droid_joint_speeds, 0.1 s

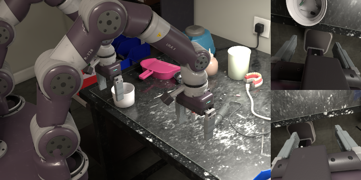R joints 18 15 20 99 0 46 -18, 422 -304 151, 0 0 -100, 0 -100 0, 94. L joints -16 18 19 107 0 35 16, 404 87 103, 0 0 -100, 0 -100 0, 94. Torso joints 629. Camera -198 -897 835, 49 68 -54, 77 -63 -9

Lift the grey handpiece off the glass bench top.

[0.01, 0.03, -0.06, 0.03, 0.00, 0.00, 0.00, 0.00, 0.00, -0.05, 0.07, -0.03, 0.00, 0.01, 0.00, 0.00, -0.085]
